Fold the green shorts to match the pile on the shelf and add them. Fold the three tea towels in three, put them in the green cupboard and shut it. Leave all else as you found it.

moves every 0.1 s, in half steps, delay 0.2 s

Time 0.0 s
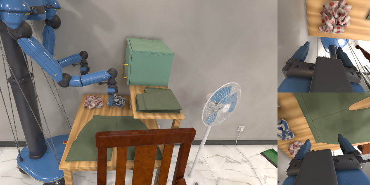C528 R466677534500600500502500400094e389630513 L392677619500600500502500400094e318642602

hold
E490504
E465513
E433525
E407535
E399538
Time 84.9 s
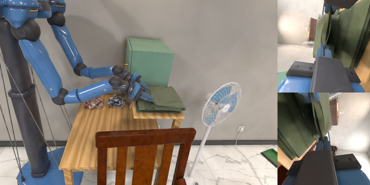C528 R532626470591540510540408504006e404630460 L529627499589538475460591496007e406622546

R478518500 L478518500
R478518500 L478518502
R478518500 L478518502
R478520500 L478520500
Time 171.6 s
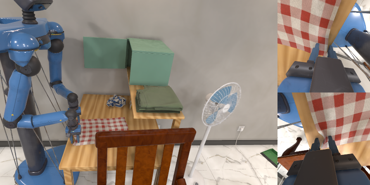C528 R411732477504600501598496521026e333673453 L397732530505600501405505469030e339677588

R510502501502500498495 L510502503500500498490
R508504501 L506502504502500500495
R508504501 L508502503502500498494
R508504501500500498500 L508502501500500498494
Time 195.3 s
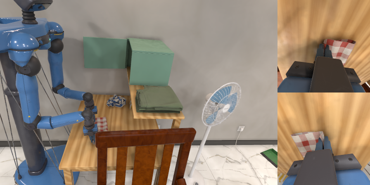C528 R442731482515599503404515478008e356680461 L430731538516599503597484518008e350680573

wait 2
R502498502500500498500 L504496502500500498500
R504490502502500496500 L506488502
R508480501502500494500 L508480501500500496500
R510472501501500492495 L510474503501500492495
R510470501501500492500 L510472503501500492500
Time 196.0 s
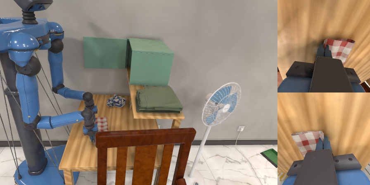C528 R443730483517598504404518478006e356680461 L430730539517599503597483518006e350680574

R510472503501500492500 L510470503501500492500
R510472503502500494500 L512470503501500492500
R510472505502500494500 L514472505501500492500
R513468509503498490500 L517468509501500490500
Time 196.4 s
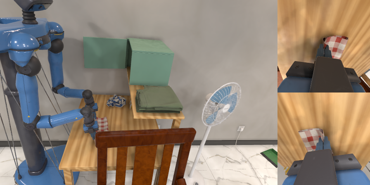C528 R445723483523597505405524478003e356680461 L433723539523597504596476517003e350680574

R517464511503498486500 L519464511503498488500
R519456515503496482500 L523456516503498484500
R523450518504496478500 L528450520502498480500
R526448520504496478500 L530448522502496480500
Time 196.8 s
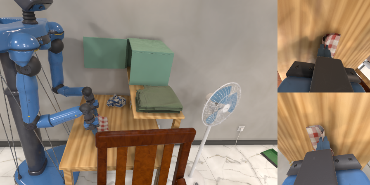C528 R448717485530595507407531478003e355680461 L436717541530595505594470518003e350680574

R526448522504494478500 L532448522502496480500
R526450524502494480500 L532450524502496480500
R526448528502496480500 L530450526503496482500
R529442534504496476500 L532442532502496480500
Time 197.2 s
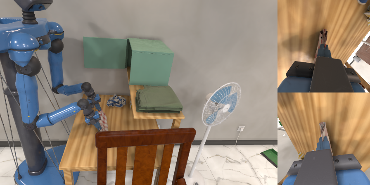C528 R454706489545589511415546476003e355680460 L443705546544590507588456519003e349680574

R531434538506496471500 L539434539502494476500
R533430544506494471500 L539430543502494476500
R536430547504494472500 L539428545502494476500
R536428547504496472500 L540428549502492476500
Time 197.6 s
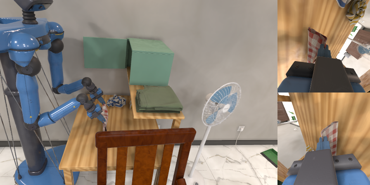C528 R460693497560579515425562475003e358680460 L450693553557581511579442521003e350680573

R536428549504494472500 L542428549502492476500
R532428552504494472500 L540428549502494476500
R530428552506494471500 L536428549504494476500
R528426552506496473500 L532426550502494478500
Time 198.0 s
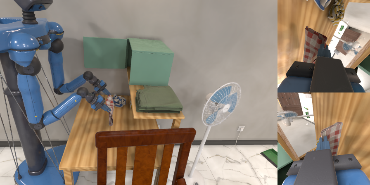C528 R468677507575564520442577474003e364680463 L460676563570570515566429524003e354680571

R526426552504496478500 L528426552502494478500
R524426554502496480500 L526426554502494480500
R520426555502496480500 L524426554503496482500
R518426555504496480500 L522426554503496482500
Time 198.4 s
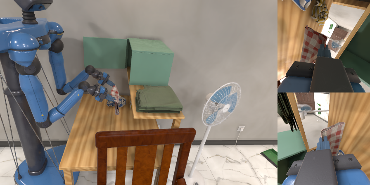C528 R474660519585547525459588475003e372680468 L467660575580556519551418525003e360680570

R516426555504498480500 L520426553502494480500
R516426557502498480500 L518426553502494480500
R516428557502496480500 L518428555503496482500
R514430557504496480500 L518430555503496482500
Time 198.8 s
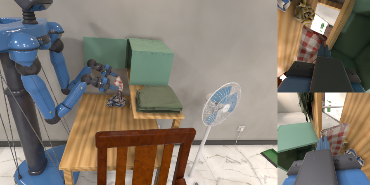C528 R479642533591531528475594477003e383677479 L473641588588542523536410525003e372679572

R512436557504498480500 L516436553501496484500
R510446551503502486500 L512446549501498488500
R507454546501504490500 L507456544501498492500
R505460546501504492500 L507460542502500494500
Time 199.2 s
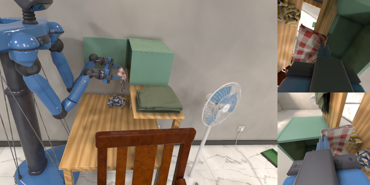C528 R482628544594518530488597479003e388675486 L476628599591532526525407525003e380677576

R505462546503504492500 L505462544504500494500
R506464548503504490500 L505464544504500494500
R504466548503504492500 L505464542502500494500
R503472538502504494500 L503472536
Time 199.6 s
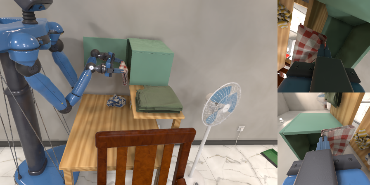C528 R484618556596510527495598481003e393669498 L478618610593526527520405523003e389673583

R502478526502502494500 L502480526502500496500
R501488512 L501488512
hold
hold
